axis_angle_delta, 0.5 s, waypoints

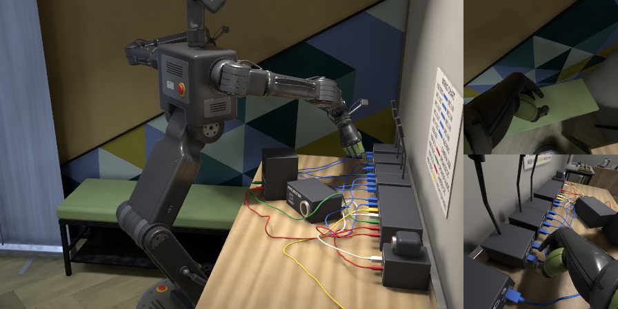R 574 -300 73, 36 -35 -86, -68 -74 2, 13, tips 15 27 124, 15 67 125, 6 44 74, -10 40 66, -21 39 60. L 413 391 292, 29 -47 -83, -60 -77 22, 10, tips 15 -29 124, 15 -64 125, 6 -44 74, -10 -41 66, -21 -39 60. Base. Camera -899 -1624 794, 51 78 -35, 84 -55 0

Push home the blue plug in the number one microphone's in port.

right position: 0.7 -0.8 -2.5; rotation: 0.53 -0.40 -0.75 2.0; gripper: 1.2; thumb: 0.0 0.0 0.0; index: -0.1 -0.1 0.0; middle: 0.0 0.0 0.0; ring: 0.0 0.0 0.0; little: 0.0 0.1 0.0
left position: 0.0 0.0 0.0; rotation: 0.95 0.32 -0.01 0.1; gripper: 1.0; thumb: 0.0 0.0 0.0; index: 0.0 0.0 0.0; middle: -0.1 0.0 0.0; ring: 0.0 0.0 0.0; little: 0.0 0.0 0.0
base: 0.0 0.0 0.0
